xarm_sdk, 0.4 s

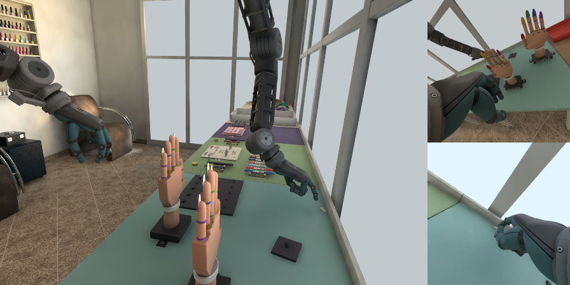R -134 -401 31, -10 -6 -99, -84 -53 12, 0, tips 33 78 95, 29 110 121, 5 40 64, -10 38 58. L 150 122 204, -1 -2 -100, 49 87 -2, 24, tips 15 -27 124, 24 -67 125, 6 -67 125, -10 -40 66. Camera -503 283 425, 72 -63 -28, -66 -75 2
right.set_servo_cartesian([-133.9, -401.3, 30.9, 173.3, 0.2, -58.0])
right.set_gripper_position(0)
right.move_thumb(32.6, 77.9, 94.6)
right.move_index(28.8, 109.8, 121.4)
right.move_middle(5.4, 40.2, 63.7)
right.move_ring(-9.8, 37.5, 58.4)
left.set_servo_cartesian([150.5, 122.2, 203.6, -178.9, 0.3, 150.9])
left.set_gripper_position(216)
left.move_thumb(14.5, -27.3, 124.5)
left.move_index(24.3, -66.8, 125.2)
left.move_middle(6.1, -66.7, 125.0)
left.move_ring(-9.9, -40.5, 66.1)

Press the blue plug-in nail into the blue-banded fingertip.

right.set_servo_cartesian([-153.3, -416.8, 14.0, 168.1, 0.1, -64.4])
right.move_thumb(32.6, 78.4, 94.5)
right.move_index(29.0, 109.3, 121.4)
right.move_middle(5.4, 40.3, 64.3)
right.move_ring(-9.6, 37.4, 58.7)
left.set_servo_cartesian([150.3, 122.0, 203.6, -178.9, 0.3, 150.9])
left.set_gripper_position(217)
left.move_thumb(14.7, -27.7, 124.4)
left.move_index(24.9, -67.1, 125.4)
left.move_middle(5.6, -67.4, 125.1)
left.move_ring(-9.9, -40.5, 66.2)
